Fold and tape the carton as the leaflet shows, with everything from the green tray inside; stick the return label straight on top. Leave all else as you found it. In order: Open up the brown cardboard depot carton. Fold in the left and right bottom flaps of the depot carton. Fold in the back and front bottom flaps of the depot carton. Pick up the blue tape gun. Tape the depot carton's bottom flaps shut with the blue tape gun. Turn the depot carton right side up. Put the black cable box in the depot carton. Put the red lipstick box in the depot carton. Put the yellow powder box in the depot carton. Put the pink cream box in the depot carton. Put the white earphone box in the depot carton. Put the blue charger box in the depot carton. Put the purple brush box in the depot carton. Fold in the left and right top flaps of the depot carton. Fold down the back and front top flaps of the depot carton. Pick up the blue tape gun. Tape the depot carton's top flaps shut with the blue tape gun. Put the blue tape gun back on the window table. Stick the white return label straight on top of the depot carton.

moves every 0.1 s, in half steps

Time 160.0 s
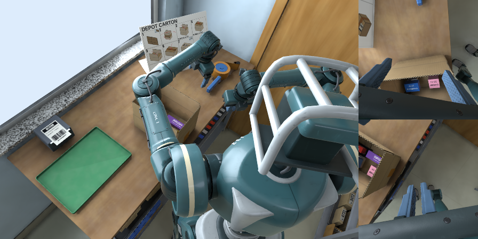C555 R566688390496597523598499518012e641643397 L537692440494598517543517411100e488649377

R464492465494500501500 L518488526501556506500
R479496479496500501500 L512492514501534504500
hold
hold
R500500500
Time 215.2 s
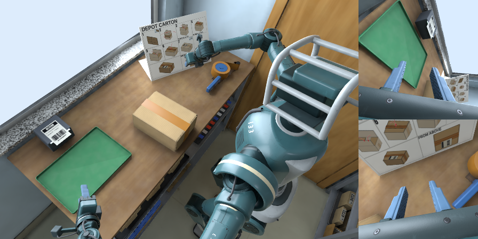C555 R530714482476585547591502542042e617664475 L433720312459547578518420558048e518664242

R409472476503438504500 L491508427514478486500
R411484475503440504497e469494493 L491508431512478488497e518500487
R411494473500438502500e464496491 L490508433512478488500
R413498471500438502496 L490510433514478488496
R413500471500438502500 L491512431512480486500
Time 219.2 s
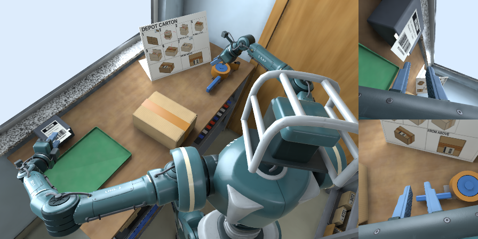C555 R560709484451582529551500586024e634669408 L392726373499541591499409541031e443663285

L500522500512500500500
L498546502522500499497
L497554505526498500500
L496550503527498502500
L494544503524498500500
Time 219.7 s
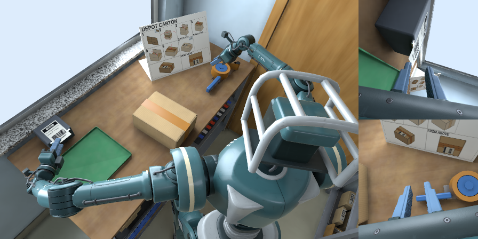C555 R560709484451582529551500586024e634669408 L392738373498521598499402521028e439670297

L495536509518496501500
L499522518510496500500e499534535
L500506524e500516512
L498500527e499508508
L498498529500500500500e500506510
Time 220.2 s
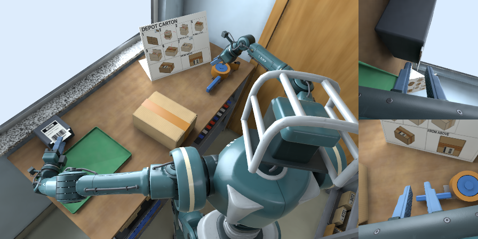C555 R560709484451582529551500586024e634669408 L391742379497514599499401514028e439677307

L500502516e501504504
hold
hold
L500500500500500500473
hold
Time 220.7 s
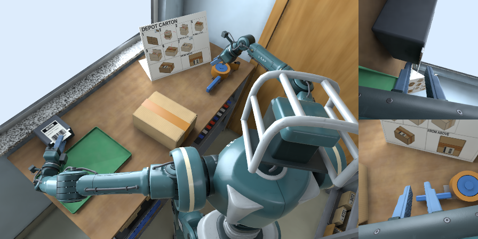C555 R560709484451582529551500586024e634669408 L391742381497514599500401514022e439678307

hold
hold
hold
hold
L500500498
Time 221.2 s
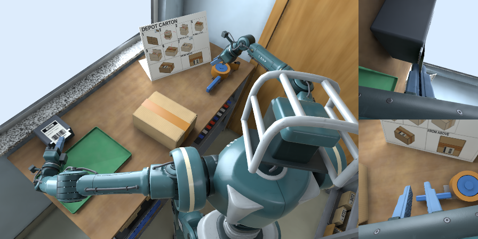C555 R560709484451582529551500586024e634669408 L391741381497513599499401513001e439678308

L507488493
L514470488
L520454483
L524450482
L526444482
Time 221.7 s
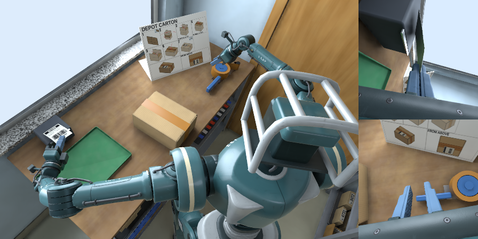C555 R560709484451582529551500586024e634669408 L396731377497514599499401514000e439670296

L525438480
L521428480
L518418485
L514408488
L513408490
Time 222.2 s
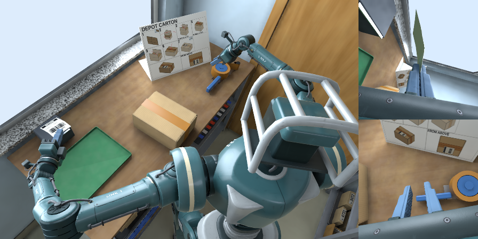C555 R560709484451582529551500586024e634669408 L401709372496514599500401514000e446658278

L507442495
L502482500
hold
hold
hold
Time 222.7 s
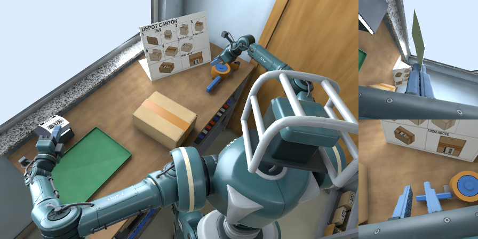C555 R560709484451582529551500586024e634669408 L402704372497514599499401514000e448654275

hold
hold
L498502500
hold
hold
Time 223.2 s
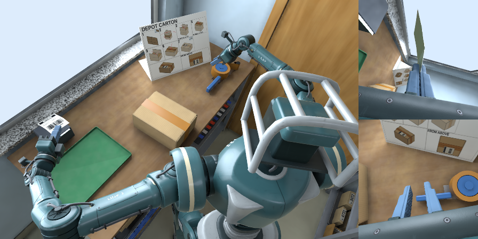C555 R560709484451582529551500586024e634669408 L402704372497514599499401514000e448654275

hold
L547502527500506498500
L591504555499512496500
L607502562499512496500
L609502560498512498500
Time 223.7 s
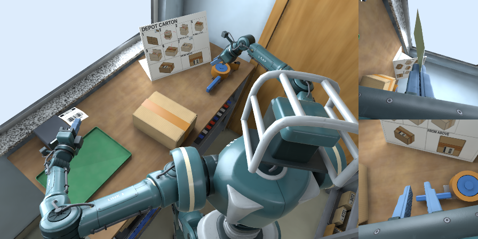C555 R561709484451582529551500586024e634669408 L420705383505515599498401515000e448655275

L607504560498514498500
L607504560499514496500
L604504559499512496500
L604504559497512496500
L607504560497514496500
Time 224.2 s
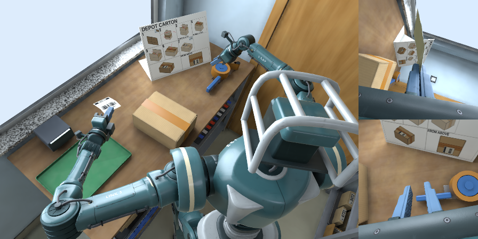C555 R560709484451582529551500586024e634669408 L450706401517516597497401517000e444661280

L605504561499514496500
L602504559499512496500
L602504557498512498500
L600504555498512498500
R498500500 L602504555499512496500
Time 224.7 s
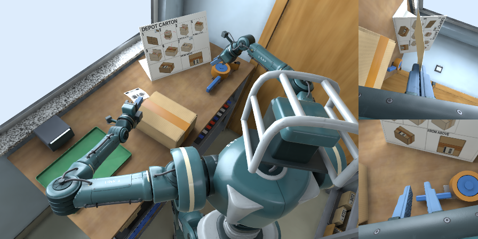C555 R560709484451582529551500586024e634669408 L479708417530516594496402518000e439669298

L602504557499512496500
L602506559498512498500e499508608
L602504559498512498500e507500612
L602502559499512496500e518496617
R500500500 L604506559497512496500e528498615
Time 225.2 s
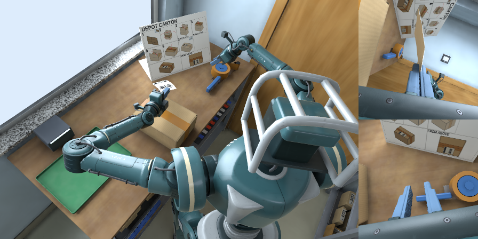C555 R560709484451582529551500586024e634669408 L508709434542516589495402520000e440671328

R500498500 L604504559497512496500
L604506559497512496500
L604504559499512496500
L606504558499512496500
L604504559497512496500
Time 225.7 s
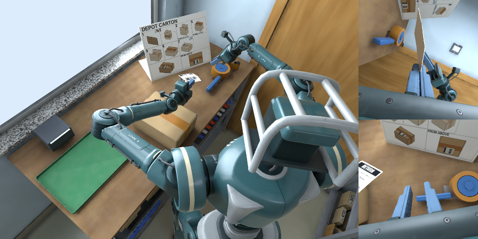C555 R560709484451582529551500586024e634669408 L537710451553516583494403522000e454672358

L604504559497512496500
L600504555499512496500e576522569
L566502536500508498500e549520539
L522500513
hold
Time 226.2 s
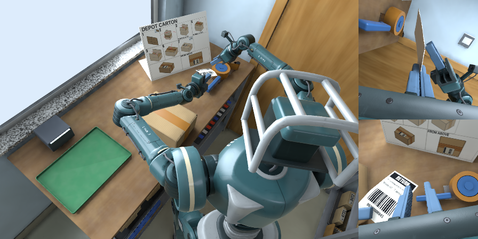C555 R560708484451582529551500586024e634669408 L555710460559515579494403523000e469676372

L496502501
hold
hold
hold
L498498500
hold
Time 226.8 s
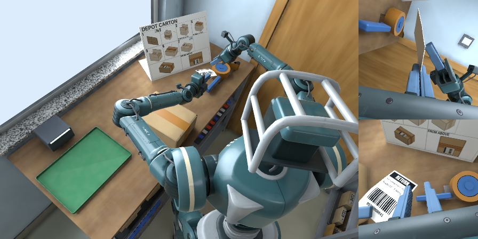C555 R560709484451582529551500586024e634669408 L555711461559515579494403523000e469676372

hold
hold
B499498505
B496495514
B493491526
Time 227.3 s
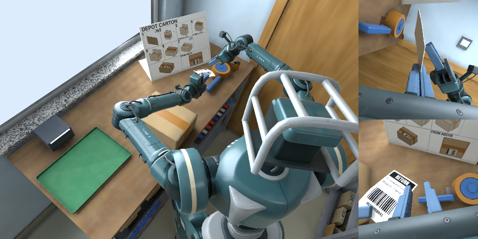C555 R557709483450582528549500587024e633669409 L552711459557515581493403523000e469676369

B490488537
B488484547
B485481556
B483478563
B482476569
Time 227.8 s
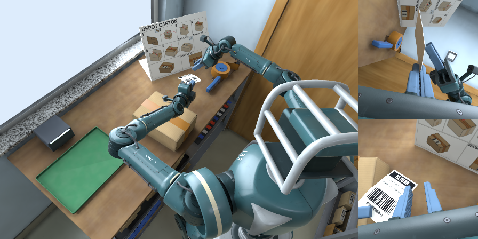C555 R533709470445582517530500595024e623669413 L533710446539515591489403521000e470676343

B482475573
B481474575
L500500502 B481474576
B482474574
B482476570
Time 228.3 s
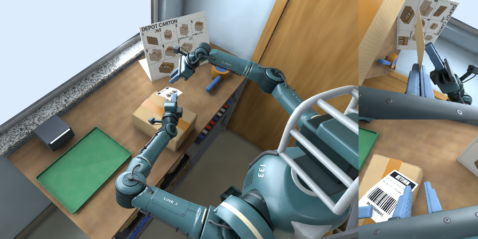C555 R505708445443582500501500600024e608669417 L512710422511515598483403517000e481676305

B483478565
B485480560
B487482552
B489486541
B492490530
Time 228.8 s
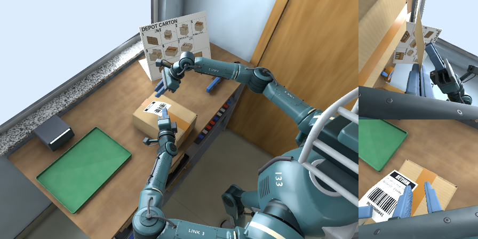C555 R490708423444582489481500598024e596669416 L502710402491515598480403513000e496676280

B495494519
B498497509
hold
hold
hold
hold
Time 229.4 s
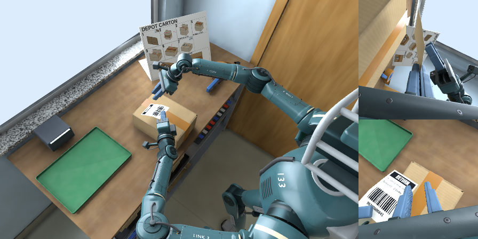C555 R489709420444582488479500598024e594669416 L500711400489515598480403513000e498676276

R491510481 L505522503497500496500
R480520465 L509542507495502493500
R477524457 L511550506495502493500
R482524462 L511546506495502493500
R490528475 L512538502494502489500
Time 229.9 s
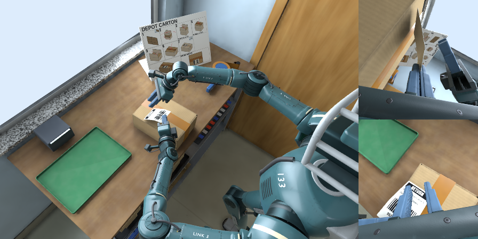C555 R484713412444582488479500598024e591671413 L503720401491520598474405517000e500681279

R498534488 L510530496492500487500
R503538493 L509528495490500487500
R506538497 L509524495490500487500
R506538497 L509524495490500485500
R506534497 L509522495492500487500
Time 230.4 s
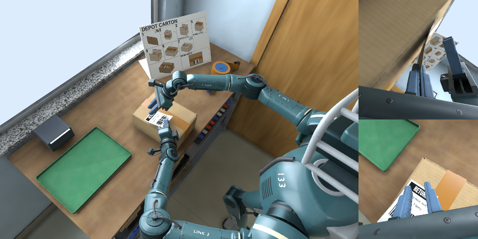C555 R485724410444582487479500598024e591676413 L505728400494529596462411525000e500680280

R504520497 L505514495495500493500
hold
R500500500
hold
hold
hold
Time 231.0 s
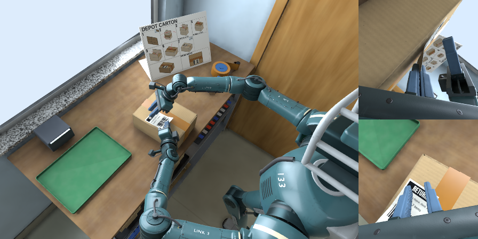C555 R485726409444582487479500598024e592677413 L506730399495531595460413527000e500680281

R502512500
R504528497
R504534497502500500500 L500500500
R504530499 L500500500500500500514
R504518499
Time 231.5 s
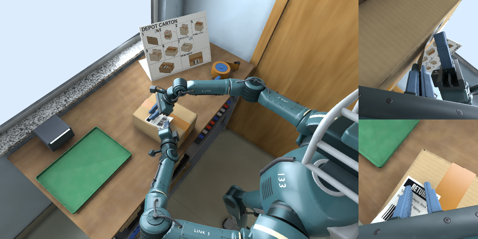C555 R486731409443581488479500598024e592680413 L506730399495531595460412527006e500680281

hold
hold
L498500498
L500496486
L500492474
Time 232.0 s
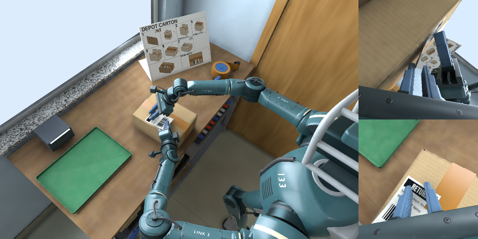C555 R486731409443581488479500598024e593680413 L506729397495531595460412527015e500679279

L499490468
L499486466
R504510499 L500472460
R504504499 L501460453
R504498497 L502450449500502500500
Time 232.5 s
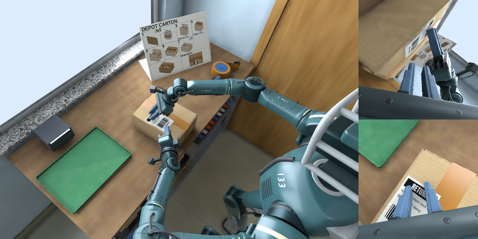C555 R486731409444582488479500598024e593680413 L507721385495531595460412527014e497672269

R504492497e498498500 L504446445e498438450
R502484500e503490504 L502444445e502438447
R504484499 L502446451e506452446
R517490489 L501468469
R529496479 L500488488
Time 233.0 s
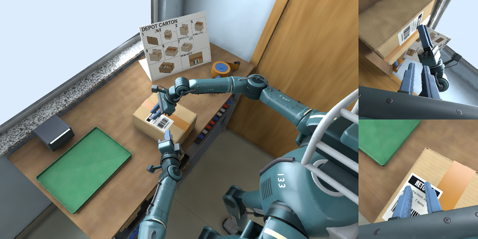C555 R489729407444582488479500598024e594678415 L507709373496531595460413527014e498659256

R533502481 L500496498
R529508481
R517520489
R505526495
R504504497
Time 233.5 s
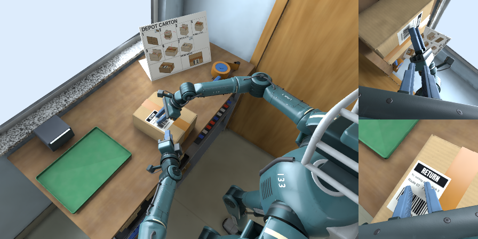C555 R494732404444582488479500598024e600679419 L507709373496531595460413527014e498658255

R509480495
R520478487
R531490479
R533502479
R527508482
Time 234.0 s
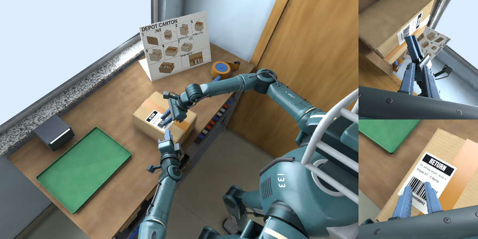C555 R501729399444582488478500598024e605677423 L507709373496531595460413527014e498658255

R515520490
R504530497500500500500
R500522500
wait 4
L498502502
hold
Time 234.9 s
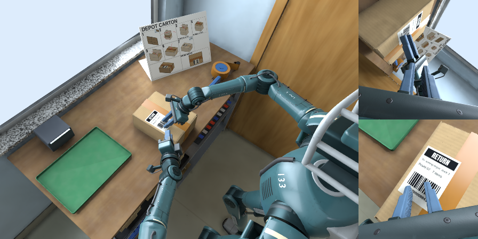C555 R503732398443581488479500598024e607678423 L507709373496531595460412527014e498658255

hold
hold
R504492499
R509466503500500498512 L498498498500500500516
R513434518 L495488491
R522420535500500500524 L491480483500500500529
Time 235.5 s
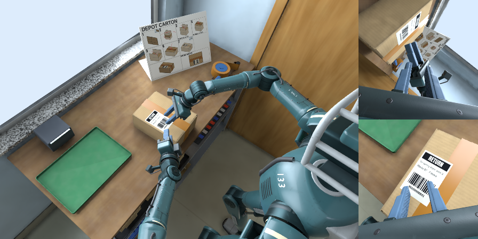C555 R505722401444582488479500598038e609675425 L506707372496531595460412527030e498658254

R525418543 L489480481
R525416545500500500517e531458515 L487480482500500500525e507476479
R525416545 L487480482e507476481
R525422541 L489480483e506484477
R516454524 L495488491e503492483
